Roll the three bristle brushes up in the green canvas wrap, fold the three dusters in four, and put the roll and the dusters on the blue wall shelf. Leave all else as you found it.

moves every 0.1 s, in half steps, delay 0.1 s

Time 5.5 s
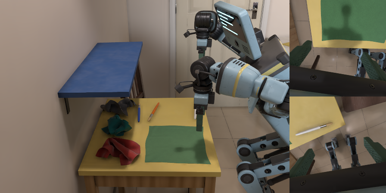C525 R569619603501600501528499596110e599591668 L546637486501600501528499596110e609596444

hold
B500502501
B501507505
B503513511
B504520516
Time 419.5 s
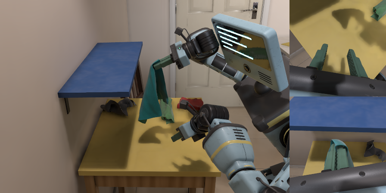C525 R504590515410544507496476597002e561597581 L524645476459571557581500558044e566633375

hold
L498488504502504502500
L498476508506508504500
L497462516510512504500
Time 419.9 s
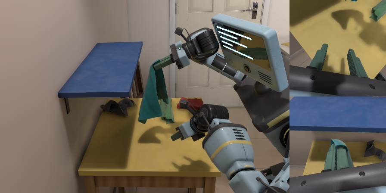C525 R504590515410544507496476597002e561597581 L523643477460569560583500556044e566633375

L495454522510516506496
L493448528512520508500
L493448534514520509497
L494450538516520507500
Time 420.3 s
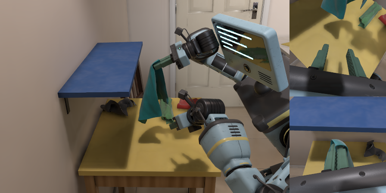C525 R504590515410544507496476597002e561597581 L522632482465561571590500545039e563633378

L494452540514520505500e477496525
L492456546514520505500e475492529
L492460550512518506496e471498533
L494468546510514504500e471502535
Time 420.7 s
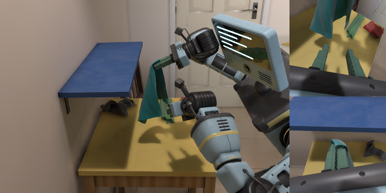C525 R504590515410544507496476597002e561597581 L521624491473553580595499533035e559632382

L494476542508512504500e475502533
L495482532508510504500
L497490522506506502500
L498496510
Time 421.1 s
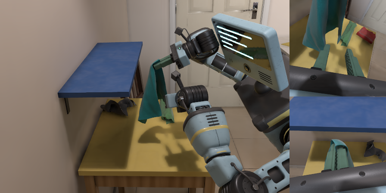C525 R504590515410544507496476597002e561597581 L520619499479548585597500524035e554632389

hold
L500498500
hold
L500502502
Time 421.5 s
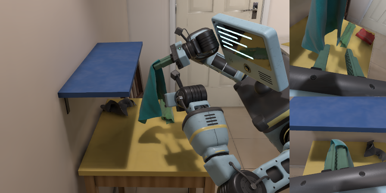C525 R504590515410544507496476597002e561597581 L519618500479547586597500524035e553632390

L498506504500502500500
L498512510502502500497
L497516516504502502500
L497520522506502502500
